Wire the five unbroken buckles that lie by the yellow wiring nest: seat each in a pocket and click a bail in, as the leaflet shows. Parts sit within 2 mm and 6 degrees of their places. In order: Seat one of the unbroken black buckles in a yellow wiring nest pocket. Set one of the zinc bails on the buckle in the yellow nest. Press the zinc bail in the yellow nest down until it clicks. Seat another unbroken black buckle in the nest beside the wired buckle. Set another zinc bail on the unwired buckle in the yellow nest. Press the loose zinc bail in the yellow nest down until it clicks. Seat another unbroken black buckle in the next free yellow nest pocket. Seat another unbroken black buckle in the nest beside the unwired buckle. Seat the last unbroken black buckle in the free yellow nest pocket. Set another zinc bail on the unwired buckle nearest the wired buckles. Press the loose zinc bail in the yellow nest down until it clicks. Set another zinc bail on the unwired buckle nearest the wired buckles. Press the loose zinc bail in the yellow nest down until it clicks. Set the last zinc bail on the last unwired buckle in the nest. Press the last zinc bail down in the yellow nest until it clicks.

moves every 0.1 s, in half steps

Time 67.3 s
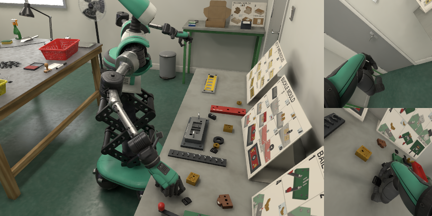C530 R506683410500600500587500450019t517523607i517571608m506543574r491540566l479539560e448615492 L549649742536590526409540488014t517473606i517433608m506456574r490460566l479461560e427600739

Ri501495500
Ri501495500
Rt500502500i500495500
Ri500495500
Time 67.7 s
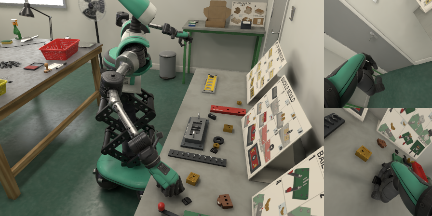C530 R506683410500600500587500450012t517527606i518565608m506543574r491540566l479539560e448615492 L549649742536590526409540488014t517473606i517433608m506456574r490460566l479461560e427600739

Rt500499500i500499499
Rt500501499i500497498m500500497r499500498l501501498
Rr500500497
R500498500t501504499i501496499m500500497l501500497
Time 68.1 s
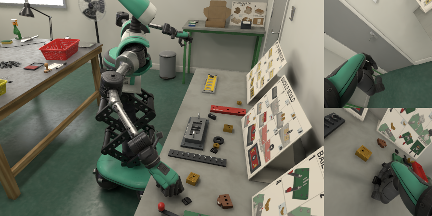C530 R506683410500600500587500450011t517527606i518564607m506543572r490540564l479540558e448615492 L549649742536590526409540488014t517473606i517433608m506456574r490460566l479461560e427600739

R500494500m500500497r500500497l500500497
R501486503m500500497r500500497
R504474505498500499500t499503499m500500497l500500498
R512452515494496498500m500500497r500500497l500501498
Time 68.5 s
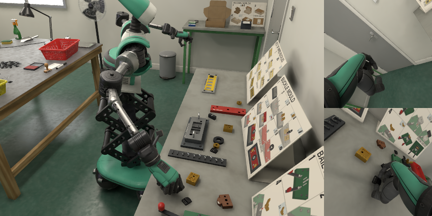C530 R506680411500600500587500450010t518528607i518564608m506543568r490540561l479540555e447614493 L549649742536590526409540488014t517473606i517433608m506456574r490460566l479461560e427600739

R520430527491494496500
R531412541488490497500t500503498i500495498m500501498r500501498l500501498
R540404552486486496500
R553414562486484496500
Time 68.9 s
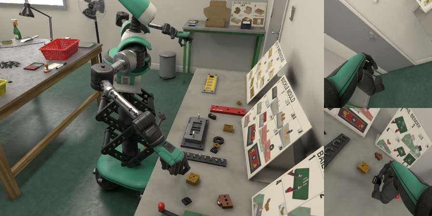C530 R511666416502600492589495455011t517528607i518564608m506544566r491540559l479541553e438606496 L549649742536590526409540488014t517473606i517433608m506456574r490460566l479461560e427600739

R561434572489482495500m500501499r499501499l500501499
R570462583493478496500
R579482591498474496500
R584494595499474497500
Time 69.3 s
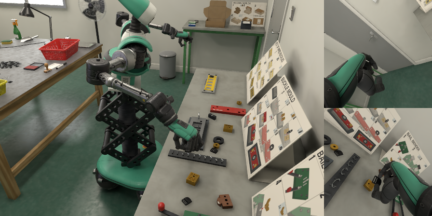C530 R527654434507599485595489471011t518528607i518564608m506545565r490541558l478542552e435602498 L549649742536590526409540488014t517473606i517433608m506456574r490460566l479461560e427600739

R586500598501474498500
R585500600500472500500
R585500600498472499500
R585500597498474496500
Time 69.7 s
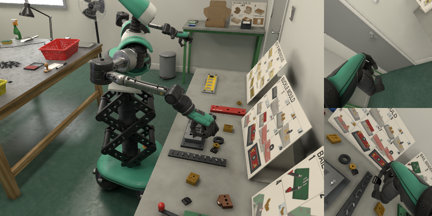C530 R545654454510598486599488490011t518528607i518564608m506545565r490541557l478542552e440601496 L549649742536590526409540488014t517473606i517433608m506456574r490460566l479461560e427600739

R584500599499474497500
R585500600499472497500
R583498601497472498500
R575500605498474499500
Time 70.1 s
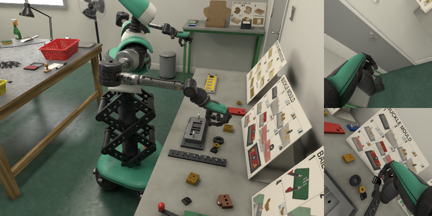C530 R562654475515598487599486509011t518528607i518564608m506545565r490541557l478542552e450602492 L549649742536590526409540488014t517473606i517433608m506456574r490460566l479461560e427600739

R564500610498474499500
R554498616501474498500
R546498620501474498500
R542500622502474501500
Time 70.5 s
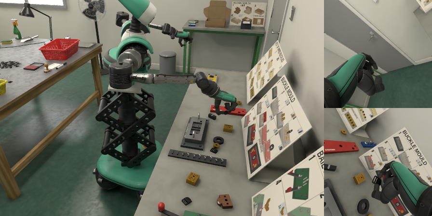C530 R574654499517598490595486527011t518528607i518564608m506545565r490541557l478542552e460604490 L549649742536590526409540488014t517473606i517433608m506456574r490460566l479461560e427600739

R541498624500474500500
R540500623501472498500
R539500625501472498500
R540498623503474499500
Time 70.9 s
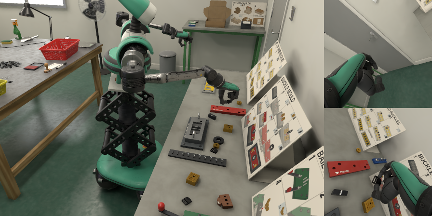C530 R583654524519598494588486545011t518529607i518564608m506545565r490541557l478542552e474607490 L549649742536590526409540488014t517473606i517433608m506456574r490460566l479461560e427600739

R537498624501474498500
R529498625500474500500
R519500626500474500500e572518520
R508498629502474501500e570510524
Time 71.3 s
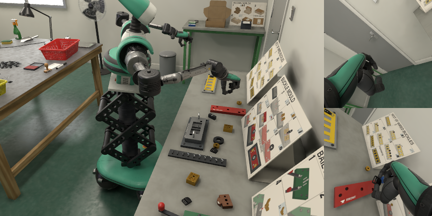C530 R589654550519598497578486561011t518529607i518564608m506545565r490541557l478542552e490613494 L549649742535590526409539488014t517473606i517433608m506456574r490460566l479461560e427600739

R498498629501472503500e570508528
R490500629500472504500e569516533
R489498628501474503500
R488500630501474503500
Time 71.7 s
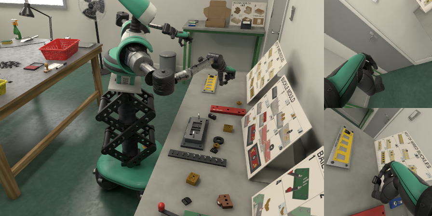C530 R588654577517599501566488575011t518529607i518564608m506545565r490541557l478542552e504615501 L549649742536590526409540488014t517473606i517433608m506456574r490460566l479461560e427600739

R488500630501474503500
R488498630501474503500
R490498629502474501500e570506569
R489500628502472501500e567504574
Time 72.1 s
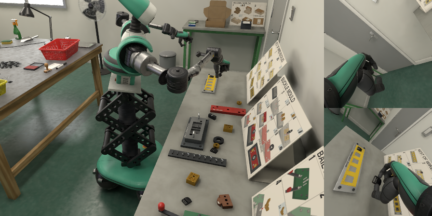C530 R586654604514599504551489586011t518529607i518564608m506545565r490541557l478542552e520618513 L549649742535590526409539488014t517473606i517433608m506456574r490460566l479461560e427599739

R488504626502474501500e561506579
R489518614500478504500e553512580
R493530600498480506500
R496552581496484509500
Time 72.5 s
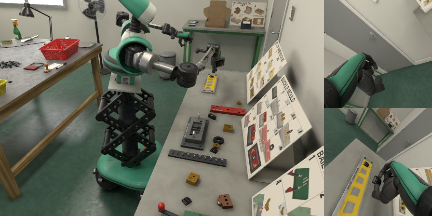C530 R584658628510599505536491593011t518529607i518564608m506545565r490541557l478542552e531620530 L549649742536590526409540488014t517473606i517433608m506456574r490460566l479461560e427599739

R497564567494486510500
R496570554494488510500
R496564547495490508500
R497546534496494507500
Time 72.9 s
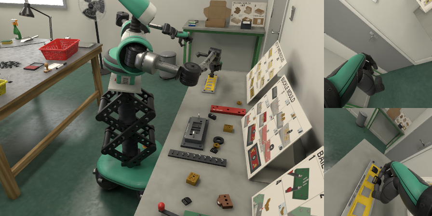C530 R583671640502600501527498596011t518529607i518564608m506545565r490541557l478542552e536625544 L549649742536590526409540488014t517473606i517433608m506456574r490460566l479461560e427599739

R499530521497496505500t499503498r500501500
R499514509
hold
hold
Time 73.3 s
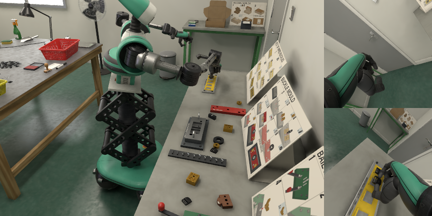C530 R583675643500600500526500597011t517529607i518564608m506545565r490542557l478542552e536627548 L549649742536590526409540488014t517473606i517433608m506456574r490460566l479461560e427599739

hold
R503504499
R506512499500498500500
R506516499500496500500
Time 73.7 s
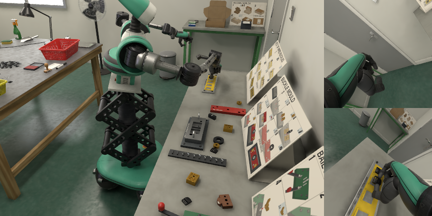C530 R583676643500600500525500597011t517529607i518564608m506545565r490542558l478542552e536627548 L549649742536590526409540488014t517473606i517433608m506456574r490460566l479461560e427599739

R503518499500496500500
R500512500
R497508501
hold
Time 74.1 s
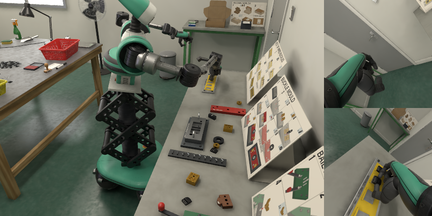C530 R583679643500600500523500597011t517529607i518564608m506545565r490542558l478542552e536629548 L549649742536590526409540488014t517473606i517433608m506456574r490460566l479461560e427599739

R497502501
hold
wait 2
Rt499501499i500498499
Rt500499500i500499500
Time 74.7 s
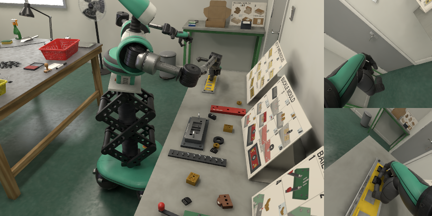C530 R583679643500600500524500597011t517529607i517564608m506545565r490542558l478542552e536629548 L549649742536590526409540488014t517473606i517433608m506456574r490460566l479461560e427599739

Ri500501500
Rt500498500i500502500
Rt500498500
Ri500502500
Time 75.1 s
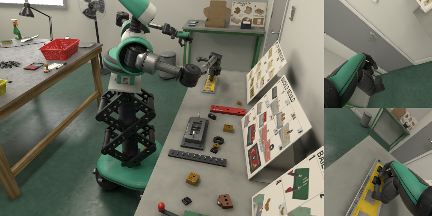C530 R583679643500600500524500597014t517527607i517566608m506545565r490542558l478542552e536629548 L549649742536590526409540488014t517473606i517433608m506456574r490460566l479461560e427599739

Rm500499504r500500502l500498502
Rt500501500m500499506r500500504l500499503
R502500501t500501500m500499507r500499504l501498505
R501500503m500500505r500500504
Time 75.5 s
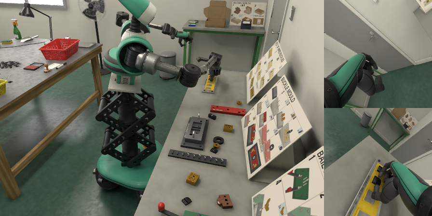C530 R583679643500600500524500597014t517527607i517567608m506544570r490542561l478540555e536629548 L549649742536590526409540488014t517473606i517433608m506456574r490460566l479461560e427599739

R501500503m500500503r500500502l500500503
R501498503m500500502r500500502l500500502
R501498503l500500502
Ri500500499e502494501
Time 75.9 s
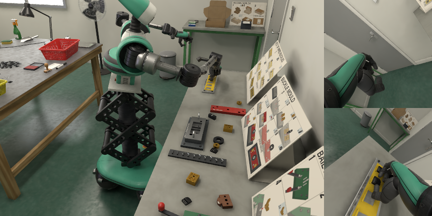C530 R583679644500600500524500597014t517526607i517567608m506544574r490542564l478539558e536629549 L549649742536590526409540488014t517473606i517433608m506456574r490460566l479461560e427599739

R500498500r500499501
R499494497
R499488497r500499501
R499480497r500499501
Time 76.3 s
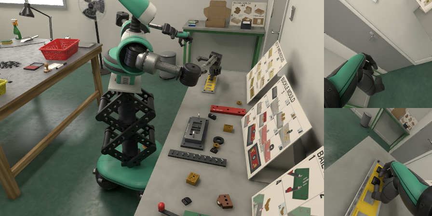C530 R583679643500600500524500597014t517527607i518567607m506544574r490541565l478539559e536628549 L549649742536590526409540488014t517473606i517433608m506456574r490460566l479461560e427599739

R499478497
R499478497r500500501
R498484499
hold
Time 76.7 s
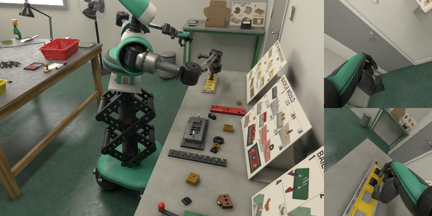C530 R583674643500600500524500597014t517527607i518567607m506544574r490540566l478539559e536626548 L549649742536590526409540488014t517473606i517433608m506456574r490460566l479461560e427599739

hold
R501498498
hold
hold
R500496500t500503500i500498501
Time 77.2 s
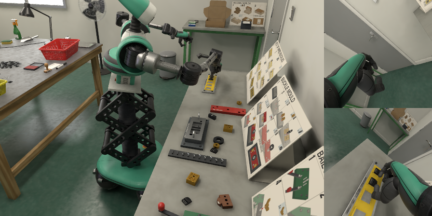C530 R583674643500600500524500597014t517527607i518567607m506544574r490540566l478539559e536626548 L549649742536590526409540488014t517473606i517433608m506456574r490460566l479461560e427599739

R498490499t500505500i500496501
R499480494502500497500i500495500
R499468487506500490500i500495500
R499454468513500475500
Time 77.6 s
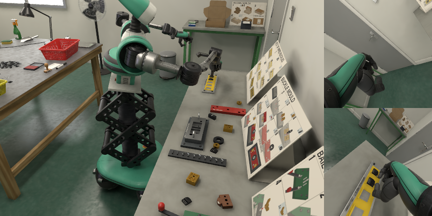C530 R583669642505600503523496597006t517532607i518562608m506544574r490540566l478539559e536625545 L549649742536590526409540488014t517473606i517433608m506456574r490460566l479461560e427599739

R498442448521500464500t500501500i500498500e470488407
R495438426525500454500t500499499i500499499
R494442410524500451500t501500499i501496498m500500499r500500499l501500499
R496460395514502459500i500499500m500500501r500499500l501500500
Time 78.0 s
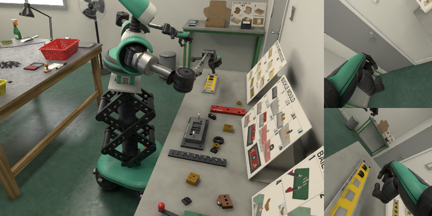C530 R584657626537591518519473595005t518532606i518559607m506544573r490540566l479539559e526624523 L549649742536590526409540488014t517473606i517433608m506456574r490460566l479461560e427599739

R500476386503502469500i500499500m500500501r500500499
R502490378494504477500t500504499i500497499m500500498r500500498l500500499
R506498373489504484500t500501501i500501500m500500501r500501500l500500501
R505502370488504485500m500500501r500500501e420470436
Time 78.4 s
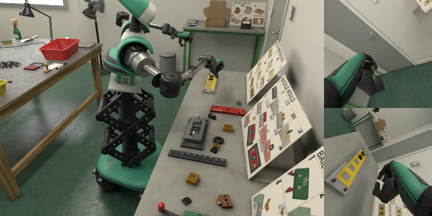C530 R585654601551585514517474595002t518534606i518559607m506543573r490540565l479539559e510621505 L549649742536590526409540488014t517473606i517433608m506456574r490460566l479461560e427599739

R503504369487506487500e416466441
R503502369487506487500
R502502371486506489500
R495500371485506490500
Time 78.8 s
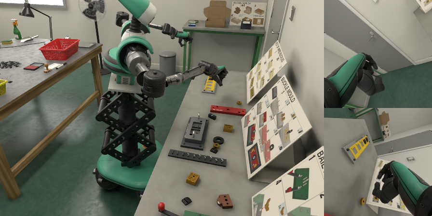C530 R585654574560580504519481596004t518533607i518561608m506543575r490540566l479539560e493615495 L549649742536590526409540488014t517473606i517433608m506456574r490460566l479461560e427600739

R484502373484506495500
R474502374484506499500
R469500375482506503500
R465500377480508506500
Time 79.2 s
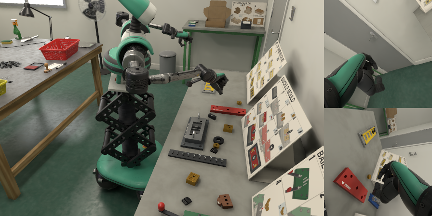C530 R579654547560579492523493597004t518533607i518561608m506543575r490540566l479539560e475608490 L549649742536590526409540488014t517473606i517433608m506456574r490460566l479461560e427600739

R463500376480508506500
R462500378481508507500
R459500379481506507500
R453500381485506509500e444486506
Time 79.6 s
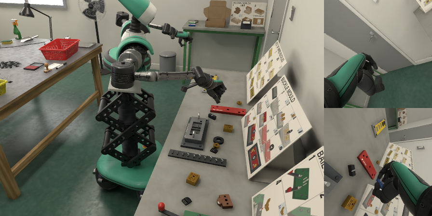C530 R571654522556580479527506596004t518533607i518561608m506543575r490540566l479539560e461603490 L549649742536590526409540488014t517473606i517433608m506456574r490460566l479461560e427600739

R446500384485506512500e442490508
R437500388489506517500e449490510
R429500392491506521500e453492510
R428498394494506520500e457490511
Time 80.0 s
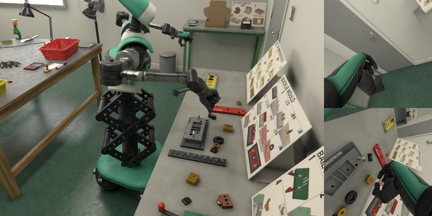C530 R557654499546584471530516594004t518533607i518561608m506543575r490540566l479539560e449601492 L549649742536590526409540488014t517473606i517433608m506456574r490460566l479461560e427599739

R425500395493506522500
R425502395493506522500
R427502396495506523500
R432508402499506523500
